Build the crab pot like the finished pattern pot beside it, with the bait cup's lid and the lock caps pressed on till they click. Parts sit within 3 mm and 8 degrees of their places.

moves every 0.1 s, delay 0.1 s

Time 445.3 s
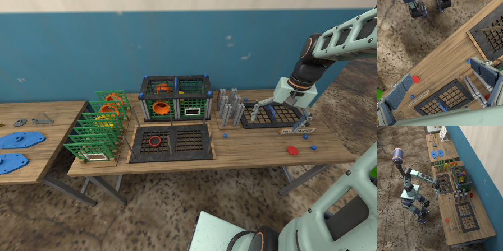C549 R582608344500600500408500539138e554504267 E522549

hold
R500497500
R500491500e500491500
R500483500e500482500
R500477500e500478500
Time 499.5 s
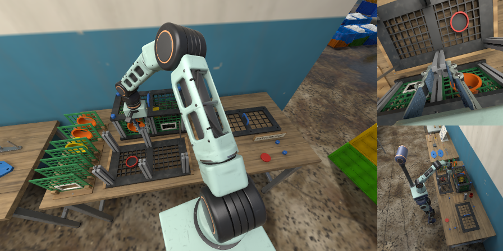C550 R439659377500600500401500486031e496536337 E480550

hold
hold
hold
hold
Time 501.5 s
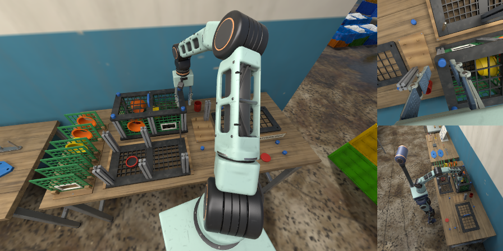C550 R498639412500600500401500486053e529533338 E480550

R552501532
R552501532
R551505530e519528513
R547511528
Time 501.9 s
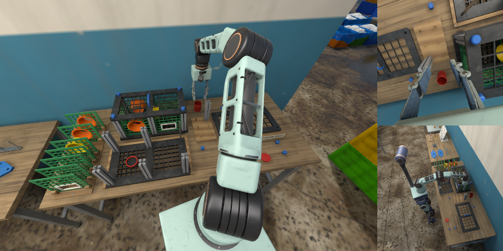C550 R521639426500600500401500486053e537542343 E480550

R536517522
R518522512
R505519504
R500509501
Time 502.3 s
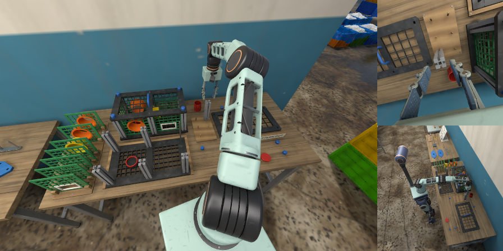C550 R534647433500600499401500486053e542554348 E480550

hold
hold
R500509499500500500492
R500519499
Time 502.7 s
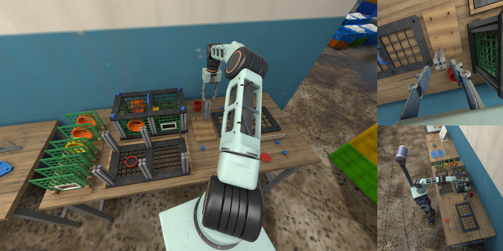C550 R534649433500600500401500486053e542555349 E480550

R500524500
R500522500
R500516500
R500511500
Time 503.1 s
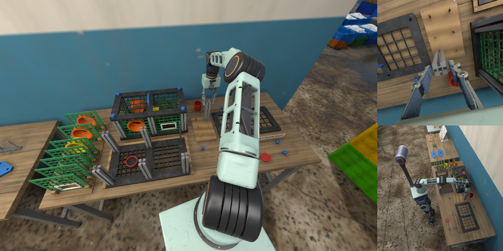C550 R534658433500600500401500486045e542559350 E480550

hold
hold
R500500500500500500473
hold
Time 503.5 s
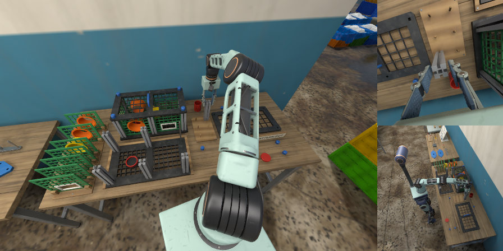C550 R534660433500600500401500486045e542560351 E480550

hold
hold
hold
hold
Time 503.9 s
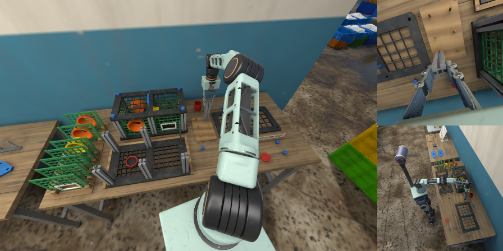C550 R534660433500600500401500486032e542561351 E480550

hold
hold
R500486500
R500471500
R500454500
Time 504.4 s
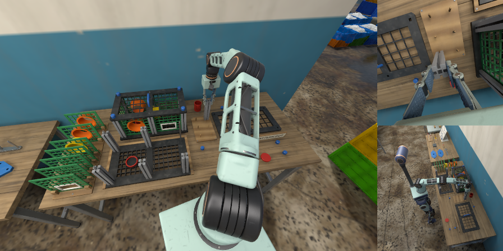C550 R534657433500600500401500486032e542559350 E480550

R499445500
R498438498
R495438494500500500500e499474488
R488442487e499470484
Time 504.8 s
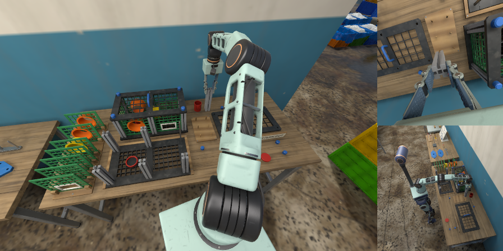C550 R533632432500600500401500486031e540549346 E480550

R481447479
R472457470
R467468463
R462480458
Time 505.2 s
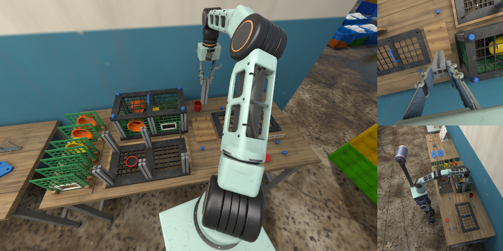C550 R523611422500600501401500486031e539534337 E480550

R460489455
R459495454
R459498455
R459499455e489481475
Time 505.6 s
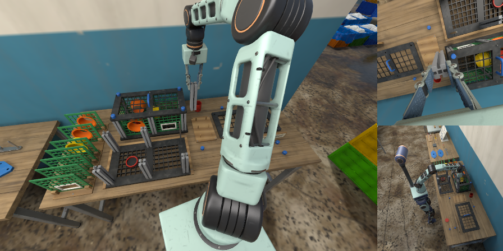C550 R505607402500600501401501486031e533518323 E480550

R462499458
R470500467
R479500477
R489500489
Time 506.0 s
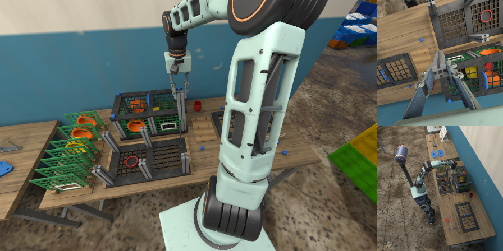C550 R490607386501600501401501486031e528510312 E480550

R498499497499500500500
hold
hold
R500506500
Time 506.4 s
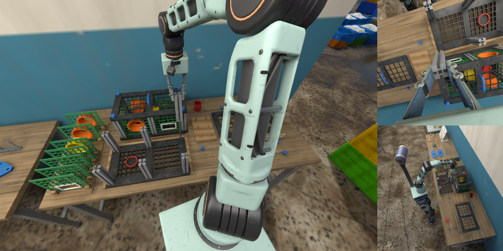C550 R489607384500600499401500486031e527510311 E480550

R500512500501500500500
R500515500
R500514500
R499515500
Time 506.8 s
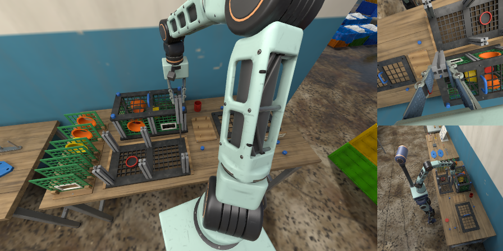C550 R489612384501600500401501486031e527510312 E480550

R499520500
R500531500
R501541500
R500547500
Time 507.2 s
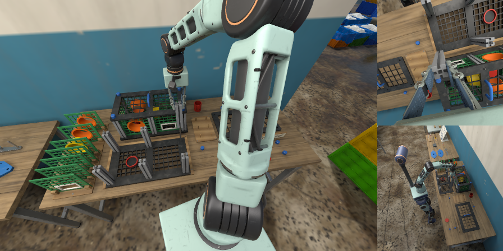C550 R489624385501600500401501486031e527513316 E480550

R500550500e501517524
R500551500
R500549500
R500540499
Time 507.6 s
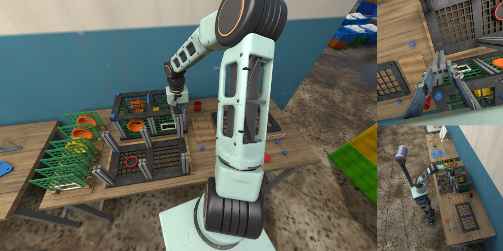C550 R488646384500600500401500486031e527520326 E480550

R500531499
R500519500
R500512500
R500505500
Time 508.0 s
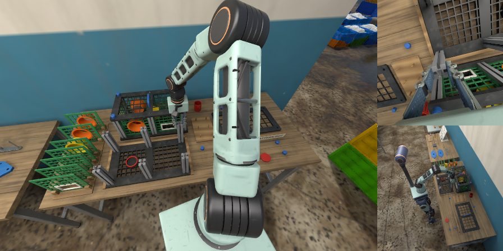C550 R488659384500600500401500486031e525527333 E480550

hold
hold
R500500500500500500519
hold
hold
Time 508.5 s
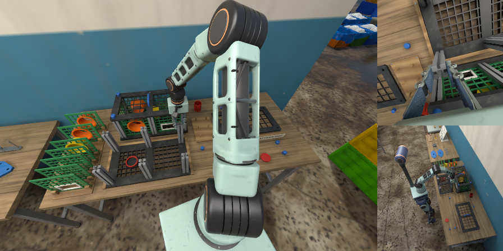C550 R488659384500600500401500486031e525527334 E480550

hold
hold
hold
R500498500
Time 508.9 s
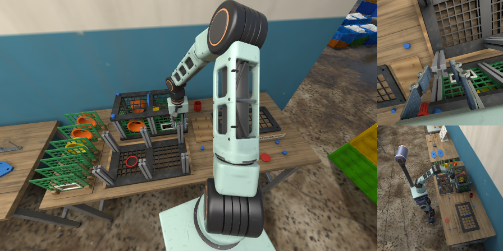C550 R488659384500600500401500486051e525527334 E480550

R500487500
R501473500
R507459498
R515454496501499500530e515477472
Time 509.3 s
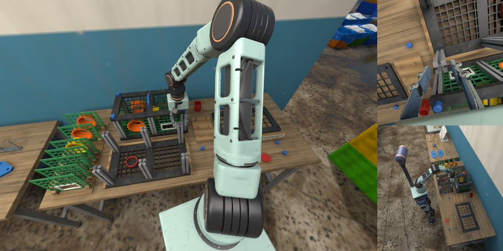C550 R489651384500600500401500486051e525524331 E480550

R532472492502498500500
R549495489503497501500
R557513488503497501500
R556520487503497501500
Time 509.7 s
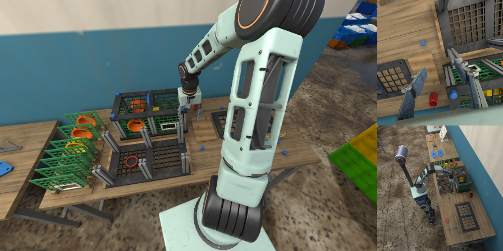C550 R505642380499600505402500482080e533515319 E480550

R556523487503497501500
R555523487504497500500
R555523487504497500500
R555522487503497501500
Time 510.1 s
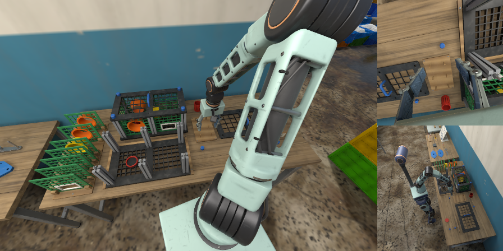C550 R529652374498599510403500478081e544514314 E480550

R555522487503497501500e536510493
R555522487504497500500e538512492
R555522487504497500500e539514490
R555522488504497501500e540518488
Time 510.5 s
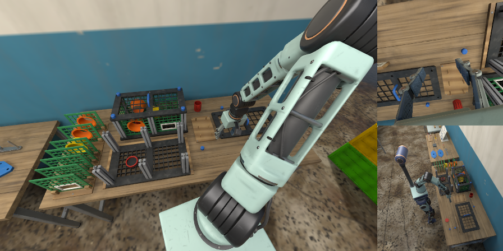C550 R553662368496599516404500473081e560519310 E480550

R556523488503497501500e542521484
R556523487503497501500
R554522487504497501500
R555522487504497501500
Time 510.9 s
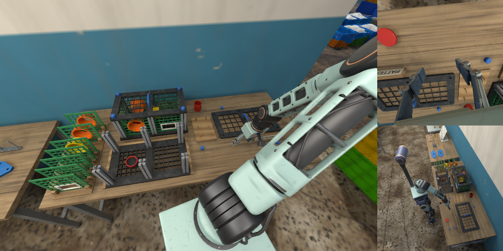C550 R578672362493598520405499468081e579528302 E480550

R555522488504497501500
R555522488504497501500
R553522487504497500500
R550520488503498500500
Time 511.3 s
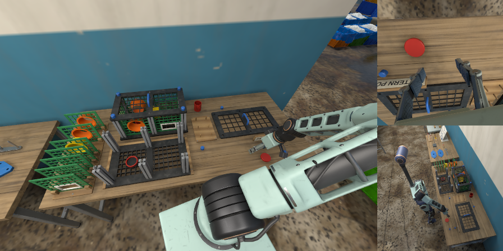C550 R602682357489596526407499464081e597544287 E480550

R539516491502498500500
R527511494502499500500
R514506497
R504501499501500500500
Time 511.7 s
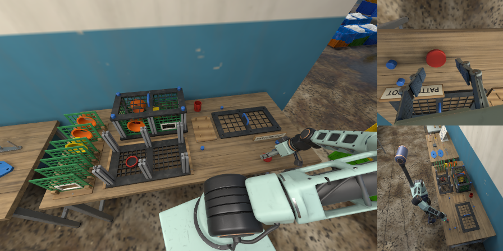C550 R617688353488595529408500461081e606557275 E480550

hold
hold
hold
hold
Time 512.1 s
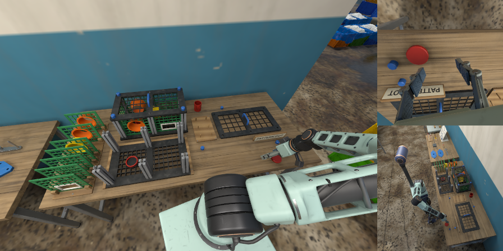C550 R618688352488595529408500461081e606558274 E480550

R510500500
R521500498e505511492
R530501496e507518489
R534504496500500500494
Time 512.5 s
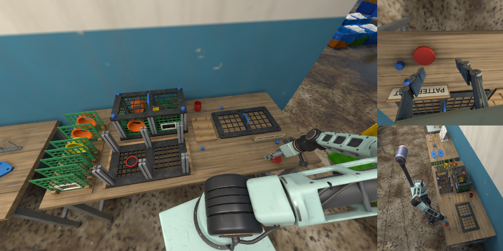C550 R624688352488595529408500461081e607561273 E480550

R525512497
R510520499
R501519500
R500512500
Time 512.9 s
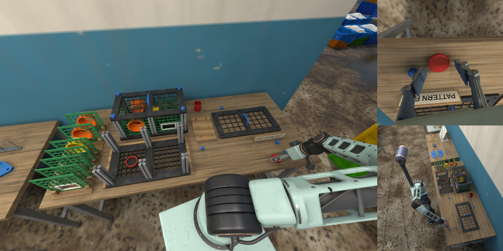C550 R632694351487595529408500461075e610570271 E480550

R500505500
hold
R500500500
R500500500500500500468
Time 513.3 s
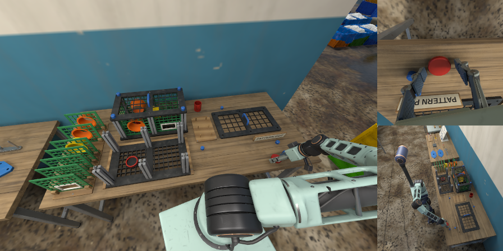C550 R632696351488595529408500461075e610572272 E480550

hold
hold
hold
hold
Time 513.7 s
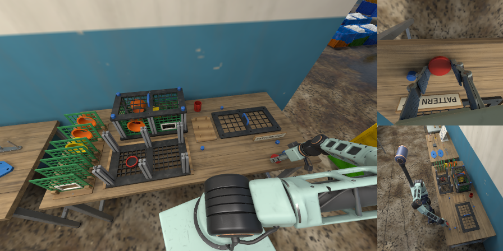C550 R632696351488595529408500461056e610572272 E480550

hold
hold
hold
R499486501
R497471503
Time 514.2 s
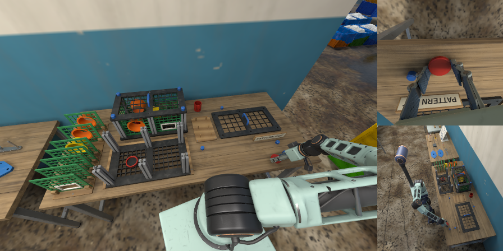C550 R632696351488595529408500461055e610572272 E480550

R487461512500501500500
R475460524
R464473535499502500500e488473525
R456488541499503500500
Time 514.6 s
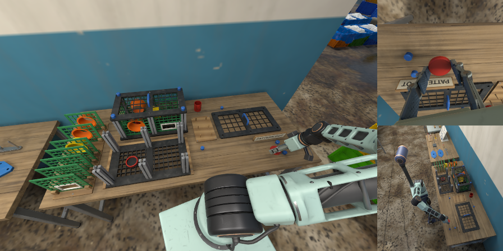C550 R625680358489595529407501463055e607559274 E480550

R454496543500503500500
R454497544501503501500
R453498545500503501500
R453498544500503500500
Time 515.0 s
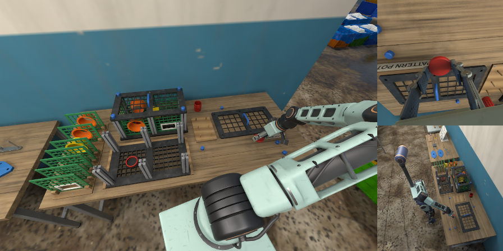C550 R604678378489595530406500467055e600552292 E480550

R454497544500503500500
R454497543500503500500
R454498544500503500500e470499541
R454497544501503500500e469501538
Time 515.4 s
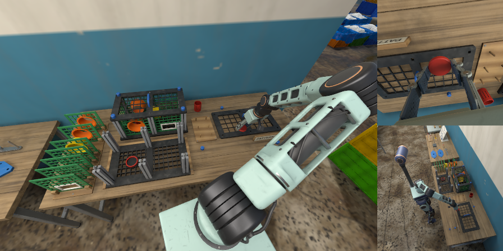C550 R584677398491595529404499471055e589549312 E480550

R453497544501503500500e467503538
R453497544501503499500e465504536
R454498544500503499500
R453498544500503500500
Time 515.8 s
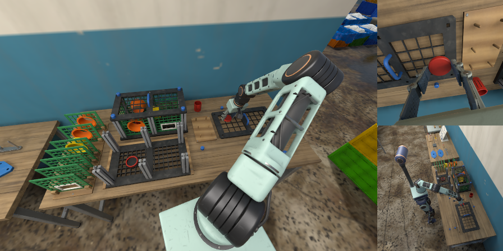C550 R564676418492595530403500476055e575550329 E480550

R453498544500503500500
R453497545501503500500
R453497545501503500500
R454498544501503500500
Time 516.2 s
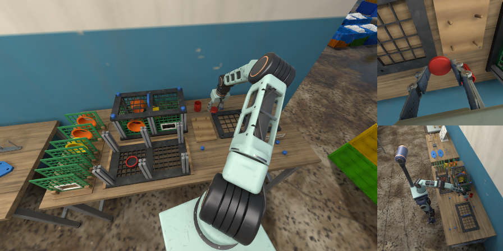C550 R543675438493595530402499481055e559557343 E480550

R454498544501503500500
R457498541501503500500
R466498533
R477498523502502500500
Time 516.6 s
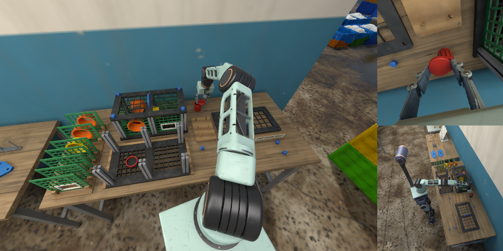C550 R524674456495595529401499485055e541571354 E480550

R489498512
hold
hold
hold
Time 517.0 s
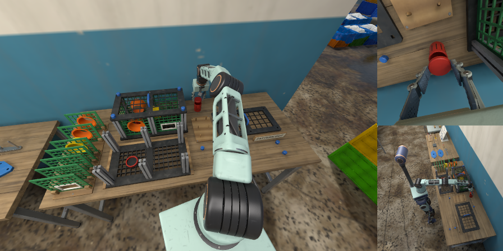C550 R520673460495595531401499486055e534578356 E480550

hold
R500507501500500499500
R501513501
R500515501
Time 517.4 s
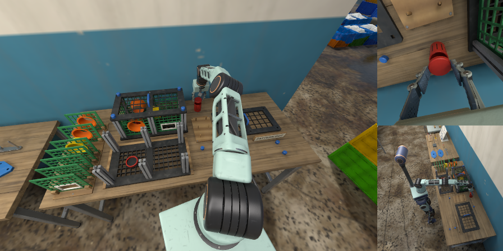C550 R520675461496595531401500486055e533579357 E480550

R501513501500500499500
R501513500
R500512500
R499513499
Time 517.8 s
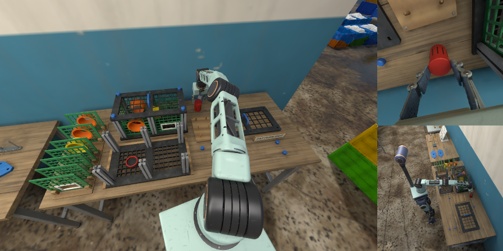C550 R521680461496595531401501486055e532584357 E480550

R499517499
R499518499
hold
hold
R499504499
